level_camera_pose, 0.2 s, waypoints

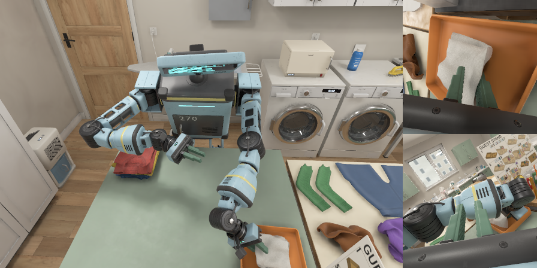R -12 590 605, 82 -7 -57, -53 30 -79, 16. L 204 832 375, 69 71 -17, -70 70 9, 18. Base. Camera 869, -1 62 78, 100 1 0
R497647401582493443447530421016 L551708344569571483430570509018 B500500500

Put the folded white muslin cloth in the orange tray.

L549706344
